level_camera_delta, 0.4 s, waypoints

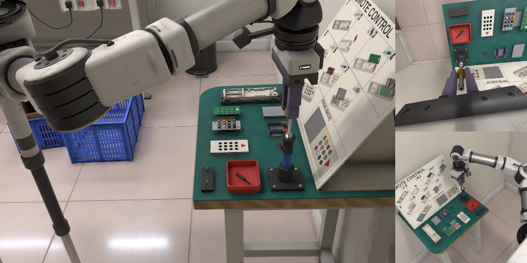R 138 395 617, 0 100 0, -9 0 100, 19. Base. Camera 570, -4 58 82, 100 7 0

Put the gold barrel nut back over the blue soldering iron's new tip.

R500511500500500500482 B501500500
